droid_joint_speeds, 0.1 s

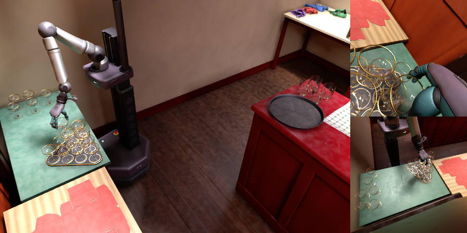R joints 11 48 30 125 29 -30 -43, 469 132 240, 0 0 -100, 96 27 0, 82, tips 15 -1 125, 24 96 126, 6 96 126, -10 43 56, -22 42 51. Torso joints 837. Base. Camera 893 1605 1483, -53 -53 -66, -71 70 0

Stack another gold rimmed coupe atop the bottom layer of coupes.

[-0.01, 0.00, -0.01, 0.00, 0.00, 0.01, -0.01, 0.30, 0.000, 0.000, 0.000, 0.000, 0.000, 0.000, 0.000, 0.000, 0.000, 0.000, 0.000, 0.000, 0.000, 0.000, 0.000, 0.000, 0.000, 0.000, 0.00]
